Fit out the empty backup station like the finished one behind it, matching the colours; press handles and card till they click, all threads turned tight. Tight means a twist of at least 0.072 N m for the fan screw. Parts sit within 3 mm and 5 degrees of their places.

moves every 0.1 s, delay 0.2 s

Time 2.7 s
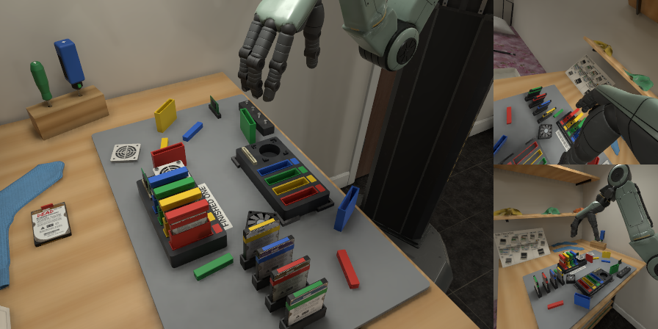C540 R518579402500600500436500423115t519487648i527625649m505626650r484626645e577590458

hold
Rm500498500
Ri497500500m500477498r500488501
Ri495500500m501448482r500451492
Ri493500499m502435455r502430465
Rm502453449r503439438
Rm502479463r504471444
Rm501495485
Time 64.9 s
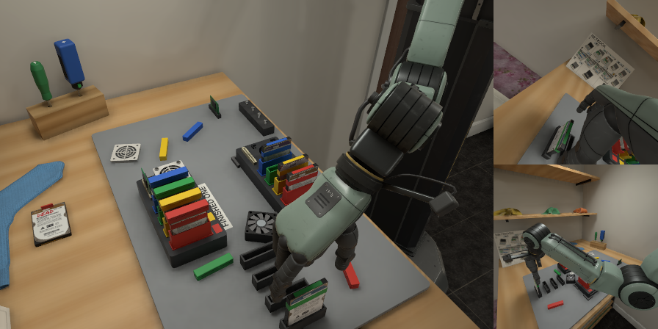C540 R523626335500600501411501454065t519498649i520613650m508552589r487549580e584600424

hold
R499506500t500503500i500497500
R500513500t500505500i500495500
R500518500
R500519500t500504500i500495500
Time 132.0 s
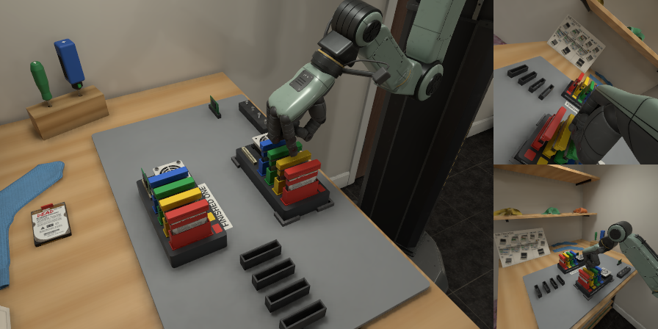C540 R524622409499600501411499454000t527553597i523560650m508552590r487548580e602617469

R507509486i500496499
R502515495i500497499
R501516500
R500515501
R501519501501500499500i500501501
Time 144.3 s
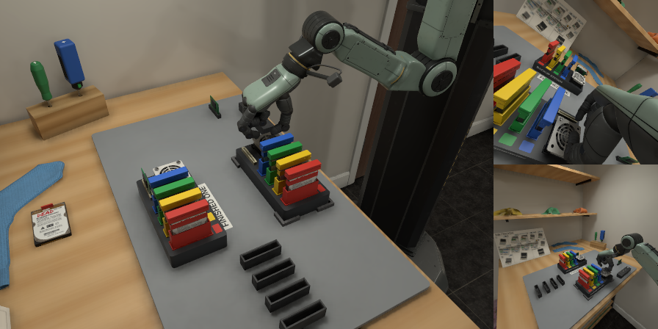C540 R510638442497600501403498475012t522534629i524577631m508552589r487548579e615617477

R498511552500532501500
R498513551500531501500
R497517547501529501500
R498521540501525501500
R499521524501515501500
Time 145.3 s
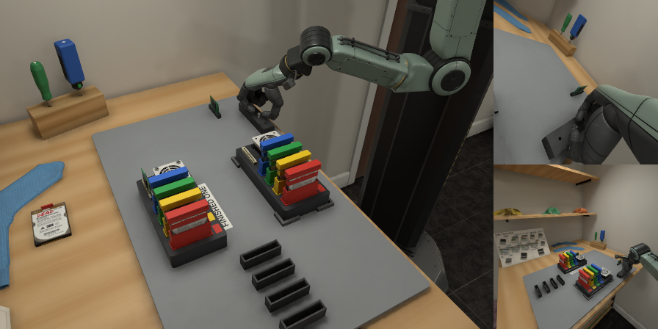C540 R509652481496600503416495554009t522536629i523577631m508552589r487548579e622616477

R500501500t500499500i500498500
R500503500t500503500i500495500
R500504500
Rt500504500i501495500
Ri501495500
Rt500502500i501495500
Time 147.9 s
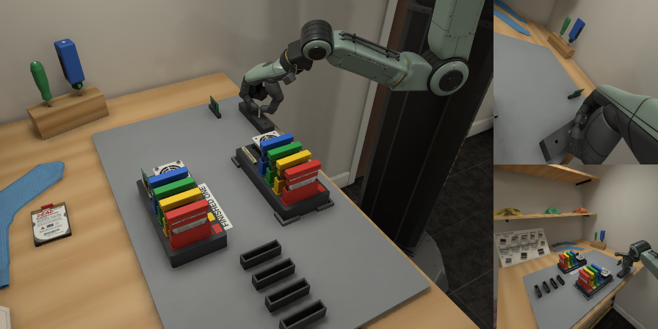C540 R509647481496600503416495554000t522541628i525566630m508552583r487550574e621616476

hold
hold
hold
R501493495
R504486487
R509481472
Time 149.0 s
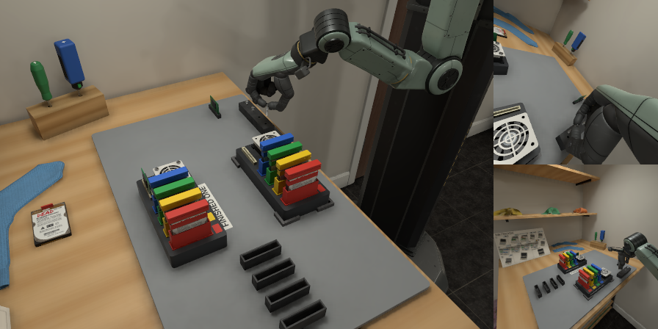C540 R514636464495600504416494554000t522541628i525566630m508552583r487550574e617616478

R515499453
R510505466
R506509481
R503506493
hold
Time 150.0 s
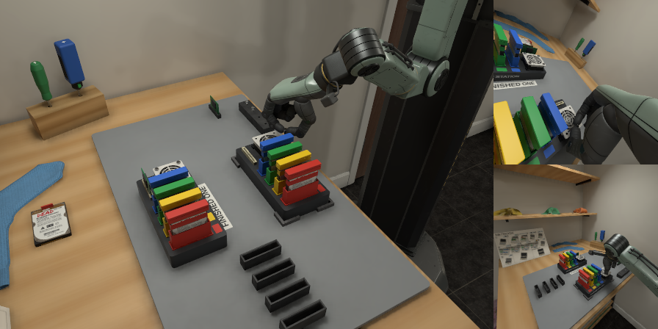C540 R522635438496600503416495554000t522541628i525566630m508552583r487550574e610617476

R500507500
R500508500
R500512500
R500515500
R500512500
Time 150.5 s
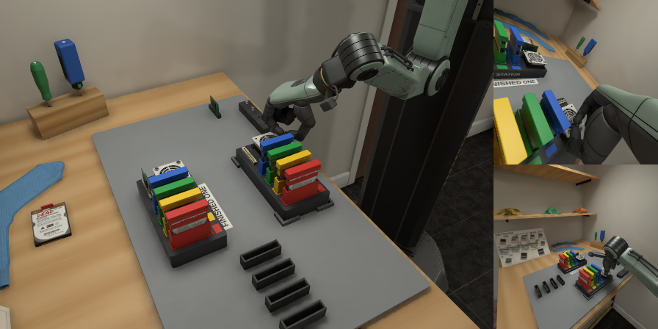C540 R522638438496600503416495554000t522541628i525566630m508552583r487550574e611617476

R500506500
hold
R500501500
hold
hold
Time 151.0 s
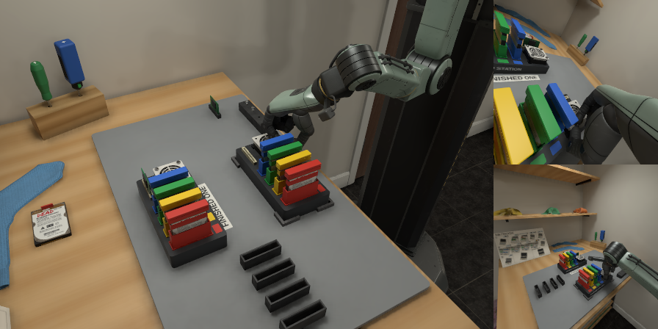C540 R522643438496600503416495554000t522541628i525566630m508552583r487550574e612617478

Rt500501500
R500500500i500499500
Rt500499500i500501500
hold
R500501500t500499500i500501500
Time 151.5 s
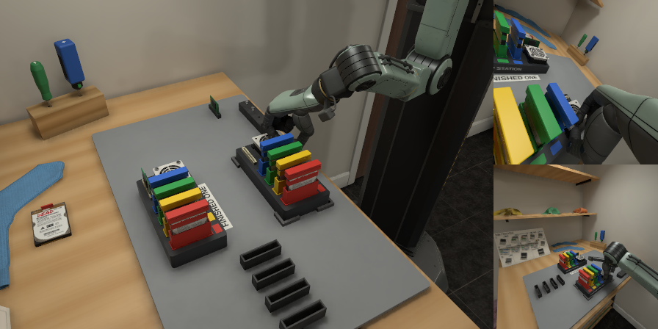C540 R522643438496600503416495554000t522541628i525566630m508552583r487550574e612617478

Rt500499500i500502500
Rt500497500i499504500
R500500500t500492502i498510500m500500502r500499502
R500496500t500491500i498512500m500500503r500499504
R500491502500499500500t501492501m500499504r500499504
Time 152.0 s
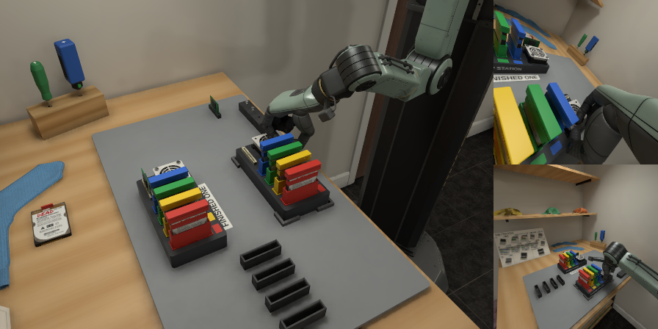C540 R522643438496600503416495554003t522539628i525569630m508552583r487550574e612617478

R496488513500492500500t501498499i500502500m500500505r500500503
R491489525500486500500t500503500i500498500r500500502
R489493529500483500500t499505500
R490498529500483500500
R490501528500484500500
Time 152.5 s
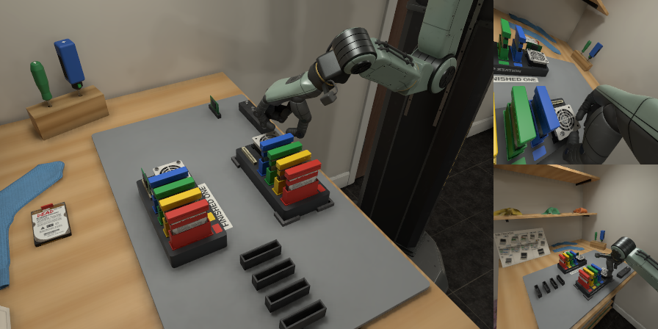C540 R520638445496600502409496541013t523533629i523578630m508552589r487549579e615617480

R490501527500484501500t500501500
R491502527500484501500
R491503527500485501500
R491504527500485501500
R490505527501484501500
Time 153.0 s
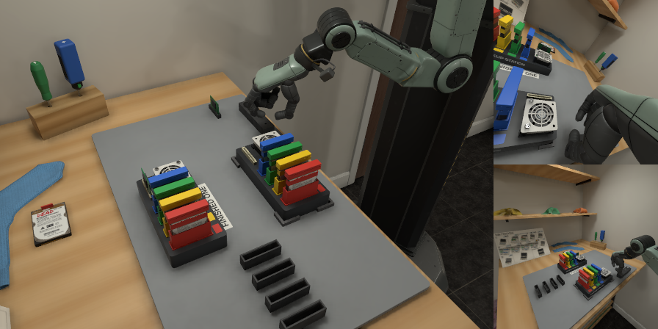C540 R514639460496600500401496511009t522536629i523577630m508552589r487549579e624616479

R490506527501484501500
R490507528500484500500
R490507529500484500500
R489510531500482500500
R487516535500479500500
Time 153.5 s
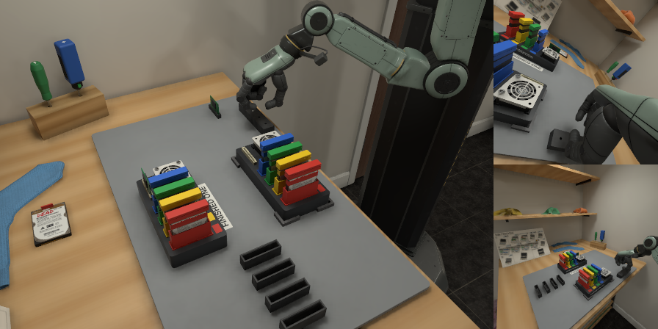C540 R509642475496600499402495480009t522536629i523577630m508552589r487549579e621616474

R488519531501482501500
R494519517501490501500
R499515505
hold
R501501499
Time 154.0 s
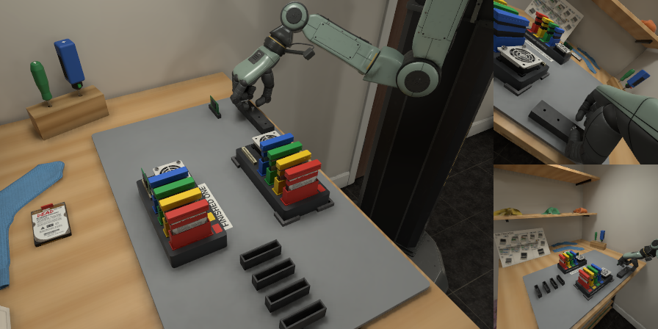C540 R504652489495600497412495454009t522536629i523577630m508552589r487549579e608617476

hold
hold
R500502500t500502500i500497500
R500504500t500504500i500495500
hold
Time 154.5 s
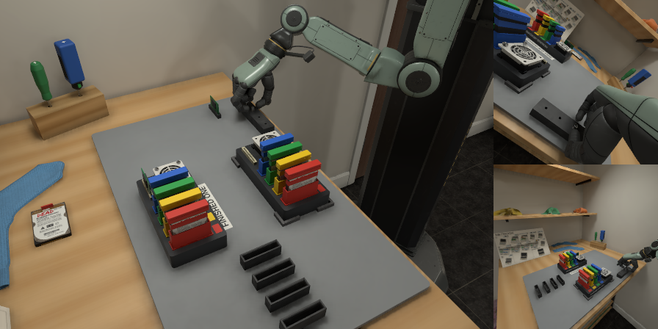C540 R504652489495600498411495454009t522536629i523577630m508552589r487549579e608617476

R500501500t500503500i500495500
Ri500495500
Rt500501500
Rt500502500i500495500
Rt500503500i500495500
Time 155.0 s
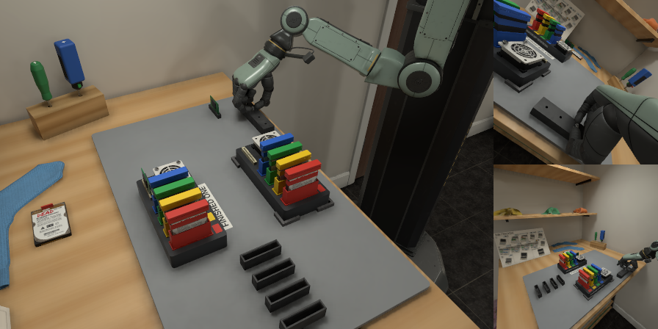C540 R504653489495600498411495454001t522540628i524569631m508552589r487549579e608617475

Rt500504500
Rt500501499i500499499
Rm500500497r500500498
Rt501501499m500500496r500500496
R500498500t501502499i501498499
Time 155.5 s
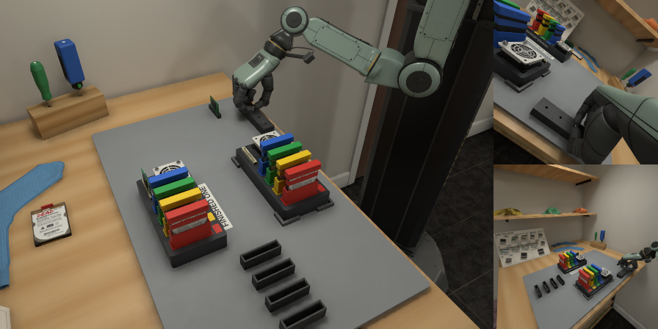C540 R504653489495600498411495454000t522542629i525566631m508552589r487549579e608617475

R500494500m500500497r500500497
R500491500
R500491500
R500494500t500502500i500498500m500500498r500501499
hold
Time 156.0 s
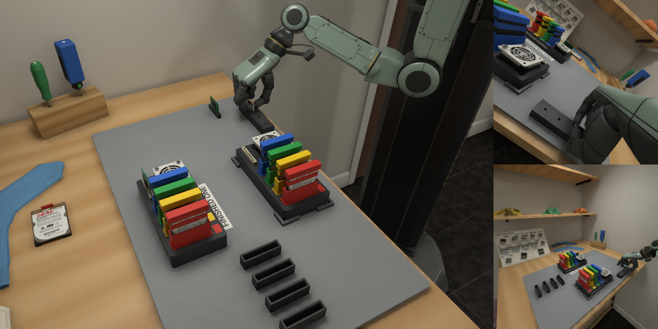C540 R504650489495600498411495454000t522542628i525566630m508552584r487549574e608617476

hold
hold
R500494500
R500489500
R500489500
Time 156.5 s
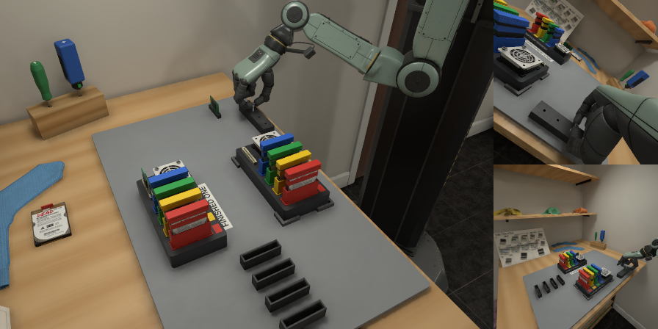C540 R504649489495600498411495454000t522542629i525566631m508552582r487550574e608617476

R500492500
R500495500
hold
hold
hold
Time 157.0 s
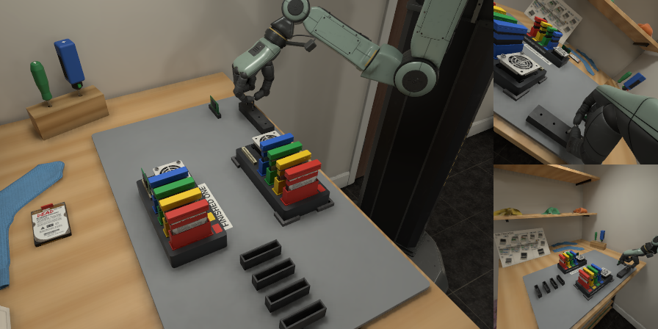C540 R504645489495600498411495454000t522542629i525566631m508552582r487550574e606617476

R500493494
R500486485
R501481468
R501479451
R501481444
R501485443499500501500
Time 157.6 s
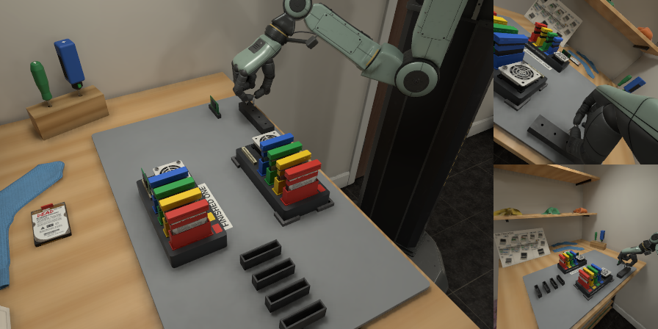C540 R504638479495600498411495454000t522542629i525566631m508552582r487550574e607617476

R501491443
R501495444
R501501456499499501500
R501507472
R501508486
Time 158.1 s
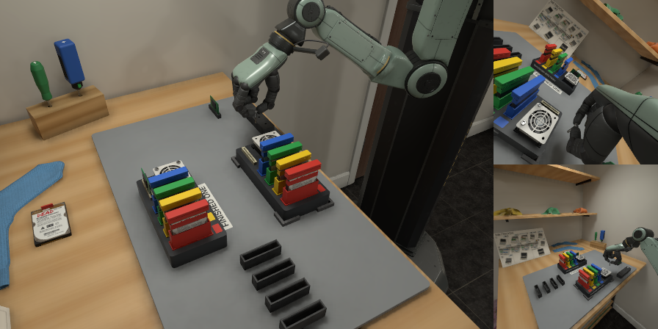C540 R505633450495600498411495454000t522542629i525566631m508552582r487550574e608617475

hold
hold
R500503501499500501500
R500505500
R500507500
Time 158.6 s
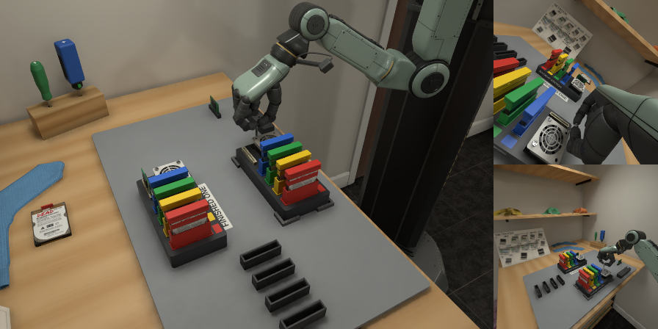C540 R505635443494600498412493454000t522542629i525566631m508552582r487550574e609617475

R500508500
R500512501
R500515500
R500511500
R500506500
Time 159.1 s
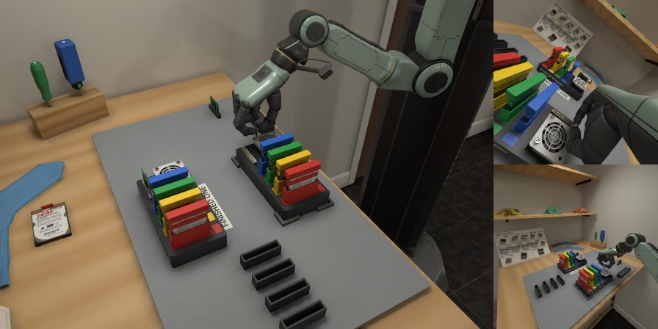C540 R505640443493600497412493454000t522542629i525566631m508552582r487550574e612617476

R500502500
R500501500
hold
hold
R500500500t501502499
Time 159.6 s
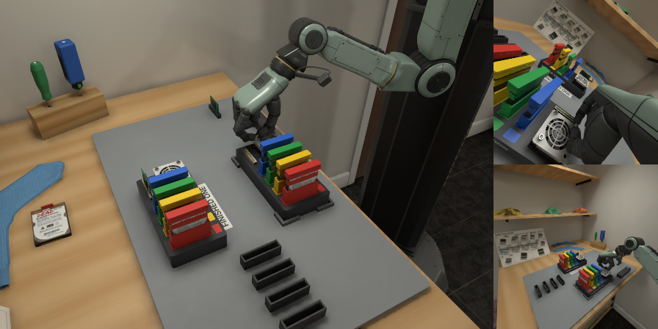C540 R505643443493600497412492454000t522542629i525566631m508552582r487550574e613617476

R500501500t500501500i500499500
Rt500499500i500501500
hold
Rt500498500i500501500
Ri500501500
Rt500496500i500504500
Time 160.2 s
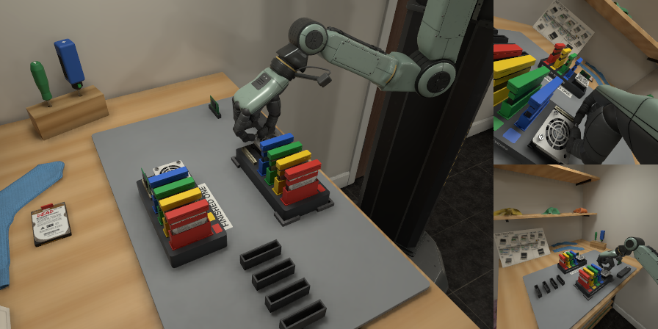C540 R505643443493600497412492454000t522541629i525567631m508552582r487550574e613617476

R500500500t500492502i499510500m500500502r500499502
R500495500t500490502m500500505r500499504
R500490503t500491501i499506500m500500506r500499504
R498488519500495500500t500498499r500500504
R496489535500490500500t500503499i499500500m500500503
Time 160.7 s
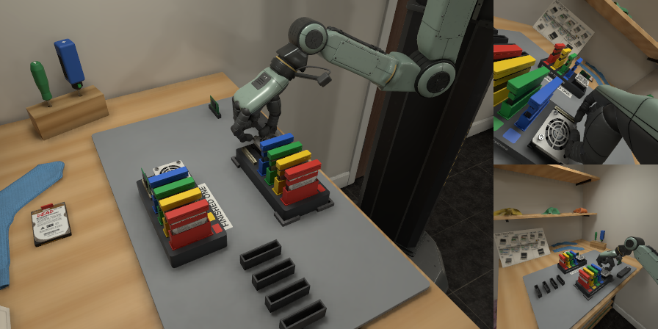C540 R505642443493600497412493454011t522534630i524576631m508552584r487549576e613617476

R495494544500488499500t500505499
R495501547500487499500t500504500
R495505548501487499500
R495507551501486499500
R494509555501484499500
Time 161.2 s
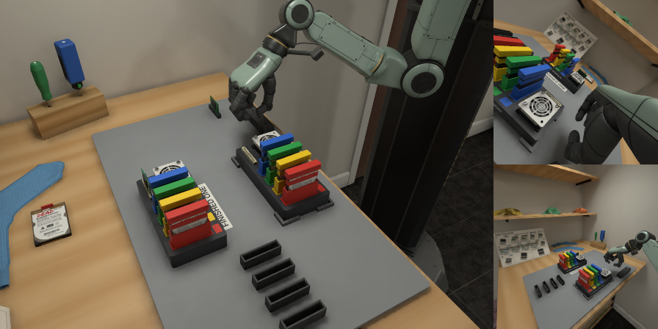C540 R503638461494600496421492439011t522535629i523577631m508552589r487549579e606617476

R494514557501484498500
R494520557501484498500
R495523543501488499500
R498522521
R500516505502498500500
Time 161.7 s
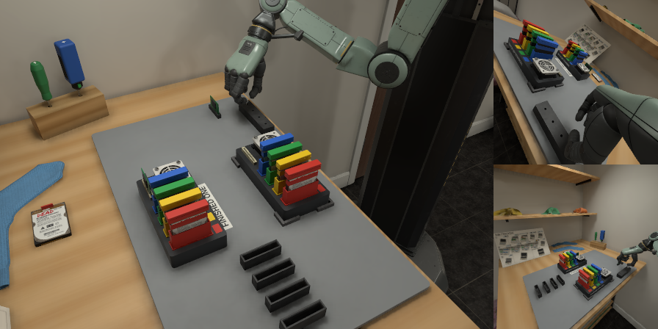C540 R500645490497600494442494419010t522536629i523577631m508552589r487549579e590614485

hold
R500501499
hold
Rt500499500i500499500
R500501500t500502500i501496500
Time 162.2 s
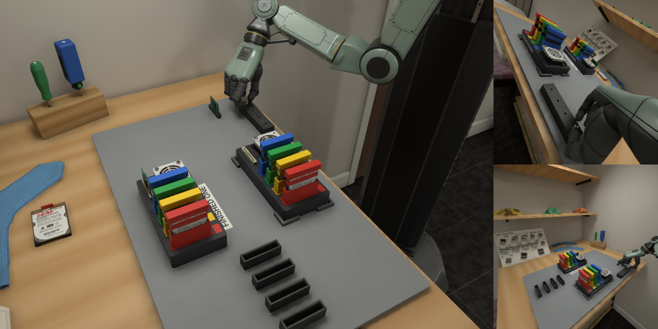C540 R500652496497600496447495416010t522536629i523577631m508552589r487549579e587614487

R500503500t500503500i501494500
R500504500t500504500i501494500
Rt500503500i500494500
Rt500502500i500495500
Rt500502500i500495500
